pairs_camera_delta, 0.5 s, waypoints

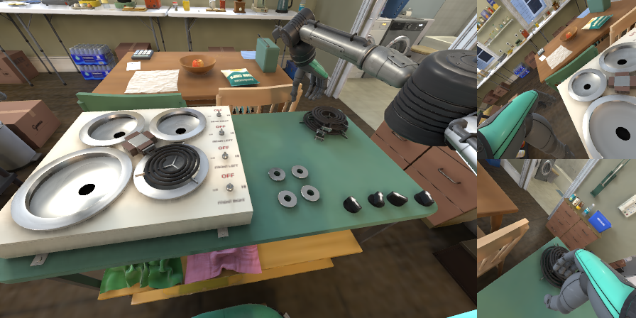R 221 -219 599, -5 70 72, 90 -28 33, 50, tips 15 14 125, 21 79 126, 4 79 125, -12 80 122, -27 81 109. L -451 -81 285, -4 69 73, 17 72 -67, 96, tips 15 12 123, 21 -106 124, 4 -106 125, -13 -107 122, -28 -104 102. Base. Head -10 33. Camera 1195, 4 -68 -73

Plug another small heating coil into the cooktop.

R: position x=-1 y=+0 z=-1 grip=+1 thumb thumb_x=+0 thumb_y=-1 thumb_z=+0 index index_x=+0 index_y=+0 index_z=+0 middle middle_x=+0 middle_y=+0 middle_z=+0 ring ring_x=+0 ring_y=+0 ring_z=+0 little little_x=+0 little_y=+0 little_z=+0 | L: position x=-1 y=+0 z=+0 | base forward=+2 left=-121 turn_left=+0.1
